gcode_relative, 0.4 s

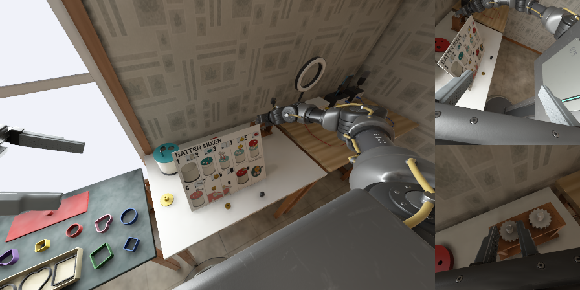R 701 -572 152, 73 -13 -67, -17 -98 0, 30. L 330 120 550, -11 -82 -56, -98 -2 21, 110. Base. Camera 123 -32 740, 62 -27 -74, -41 -91 0

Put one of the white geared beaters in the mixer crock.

T1 G91 G1 X10.9 Y-2.0 Z-14.9
